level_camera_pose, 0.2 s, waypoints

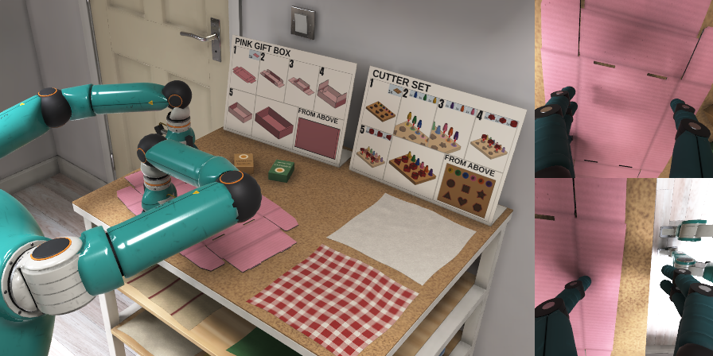R -243 876 1147, 0 100 0, -64 0 -77, 98, tips 0 -55 147, 12 60 147, -12 60 147. L -222 841 1357, -2 100 1, 64 1 77, 126, tips 0 75 145, 12 -74 147, -12 -74 146. Base. Camera 897, 0 53 85, 100 0 0
R439719537500600500436500423098t500500500i500500500m500500500 L444710589498600501564501577126t500500500i500500500m500500500 B500500500

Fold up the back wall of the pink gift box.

R440717538499600500436499423103t500495500i500503500m500503500 L444710589498600500565501576125t500499500m500501500
